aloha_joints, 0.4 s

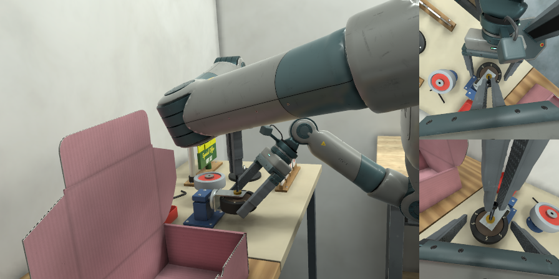R joints -6 13 6 132 -146 83 -20, 516 -229 63, 63 36 -68, 50 -87 0, 128. L joints 74 -14 -80 76 -109 99 133, 514 -231 157, 0 0 -100, -72 70 0, 12. Torso joints 868. Base. Camera 170 715 494, 39 -89 -24, -92 -38 -8
[1.288, -0.248, -1.400, 1.321, -1.900, 1.729, 2.318, 0.09, -0.099, 0.222, 0.107, 2.309, -2.540, 1.443, -0.348, 1.00, 0.868, 0.000, 0.000, 0.000]

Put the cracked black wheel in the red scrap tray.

[1.307, -0.246, -1.419, 1.319, -1.877, 1.713, 2.280, 0.00, -0.102, 0.221, 0.107, 2.306, -2.540, 1.439, -0.350, 0.69, 0.869, 0.000, 0.000, 0.001]
